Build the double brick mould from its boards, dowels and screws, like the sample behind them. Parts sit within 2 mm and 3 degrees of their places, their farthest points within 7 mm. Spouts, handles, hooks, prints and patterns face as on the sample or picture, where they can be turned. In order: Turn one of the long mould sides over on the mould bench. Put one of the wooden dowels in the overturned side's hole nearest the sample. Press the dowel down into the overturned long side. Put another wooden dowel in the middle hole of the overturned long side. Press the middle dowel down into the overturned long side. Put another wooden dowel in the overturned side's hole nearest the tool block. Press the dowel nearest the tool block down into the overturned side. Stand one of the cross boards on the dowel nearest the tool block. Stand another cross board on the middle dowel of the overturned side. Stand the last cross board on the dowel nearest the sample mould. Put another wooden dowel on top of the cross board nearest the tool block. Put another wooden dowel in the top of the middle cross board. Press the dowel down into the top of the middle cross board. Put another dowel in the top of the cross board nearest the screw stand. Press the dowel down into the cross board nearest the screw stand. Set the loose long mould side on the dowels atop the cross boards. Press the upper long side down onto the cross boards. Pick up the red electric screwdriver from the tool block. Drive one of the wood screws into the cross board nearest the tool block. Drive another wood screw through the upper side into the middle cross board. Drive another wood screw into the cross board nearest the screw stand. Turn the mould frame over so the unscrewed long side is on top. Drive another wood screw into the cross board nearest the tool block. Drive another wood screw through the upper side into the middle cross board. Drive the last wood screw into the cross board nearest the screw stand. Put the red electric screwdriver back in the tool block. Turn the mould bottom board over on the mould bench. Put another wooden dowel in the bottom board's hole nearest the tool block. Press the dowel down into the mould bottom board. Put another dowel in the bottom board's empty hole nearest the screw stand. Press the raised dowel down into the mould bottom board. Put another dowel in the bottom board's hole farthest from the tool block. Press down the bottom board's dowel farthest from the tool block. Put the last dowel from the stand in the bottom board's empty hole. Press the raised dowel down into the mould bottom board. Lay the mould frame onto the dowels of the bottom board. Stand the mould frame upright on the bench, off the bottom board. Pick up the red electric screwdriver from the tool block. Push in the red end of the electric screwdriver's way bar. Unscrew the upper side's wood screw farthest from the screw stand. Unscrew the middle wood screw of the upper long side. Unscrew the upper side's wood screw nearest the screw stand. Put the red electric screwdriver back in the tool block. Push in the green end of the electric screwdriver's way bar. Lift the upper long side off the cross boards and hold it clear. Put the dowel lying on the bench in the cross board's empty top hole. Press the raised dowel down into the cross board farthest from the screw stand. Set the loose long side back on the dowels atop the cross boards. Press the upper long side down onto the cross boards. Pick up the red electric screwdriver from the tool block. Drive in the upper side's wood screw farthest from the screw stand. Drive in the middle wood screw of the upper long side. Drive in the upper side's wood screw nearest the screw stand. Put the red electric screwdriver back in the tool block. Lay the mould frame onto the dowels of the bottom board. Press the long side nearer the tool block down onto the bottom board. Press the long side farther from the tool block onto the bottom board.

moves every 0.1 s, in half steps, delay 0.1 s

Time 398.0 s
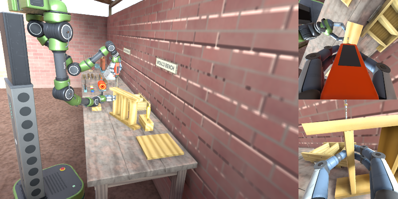C519 R429639664582499558558500418011t500490644i512518647m488518646e365600545 L433583665500600500565499576036t500526644i512473646m488474646e351577638

R496506498 L496494500
L496494502
R496506498498502502500 L496492502500500500500
R498506498 L496492502
L496492500
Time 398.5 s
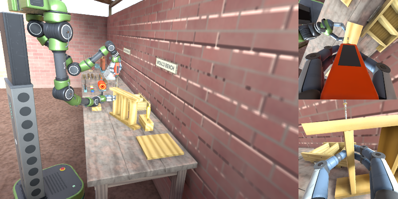C519 R429639664582500557557500418011t500489644i512518647m488518646e365600545 L432583665501600500565499576036t500526644i512473646m488474646e351577638

Rt500526485i500470485 L496492500
hold
hold
hold
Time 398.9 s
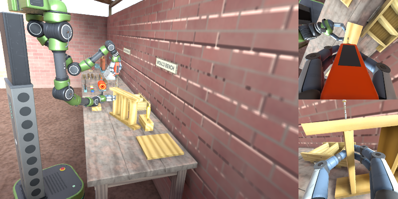C519 R429639664582500557557500418011t500489644i512518647m488518646e365600545 L432582665500600501565499576036t500526644i512473646m488474646e352577638

L498498500
L498500500
L498502500
L498504500
L498504500
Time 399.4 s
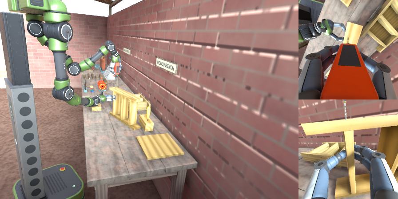C519 R429639664582500557557500418011t500489644i512518647m488518646e365600545 L432583665500600500565499576036t500526644i512473646m488474646e351577638

L498504500
Rt500525486m500471486
hold
hold
